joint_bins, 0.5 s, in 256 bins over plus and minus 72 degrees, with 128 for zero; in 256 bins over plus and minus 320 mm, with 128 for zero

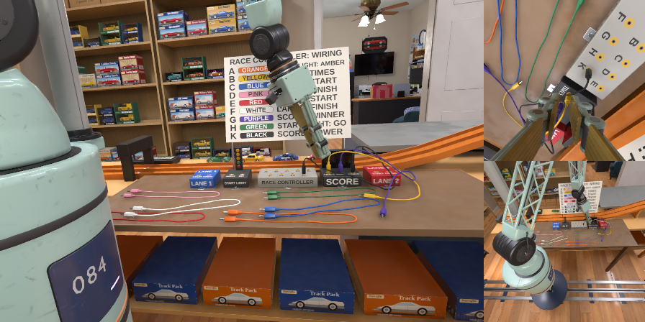R joints -57 41 125 -94 18 122, 499 539 111, 40 5 -92, -42 90 -14, 20. Torso joints 200. Base. Camera 414 -307 303, -17 95 -25, 98 16 -7

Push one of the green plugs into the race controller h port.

131 122 122 198 128 63 29 128 128 128 128
